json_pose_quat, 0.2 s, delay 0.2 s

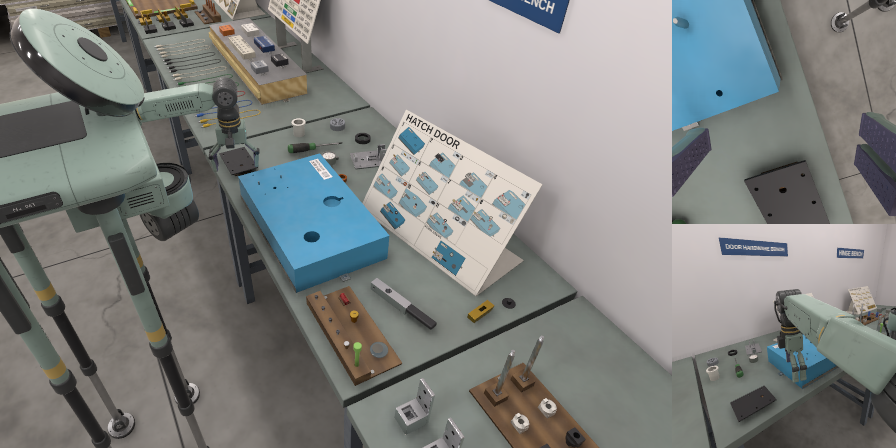R 475 253 107, -1 -1 -100, -93 36 0, 112. Base. Camera 156 -1061 1042, 34 66 -67, 89 -45 0
{"arm": {"position": [0.475, 0.253, 0.107], "rotation": [0.006, 0.566, -0.824, 0.003], "gripper": 0.112}, "base": [0.000, 0.000, 0.000]}

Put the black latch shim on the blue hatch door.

{"arm": {"position": [0.508, 0.351, 0.071], "rotation": [0.000, 0.664, -0.748, 0.001]}}
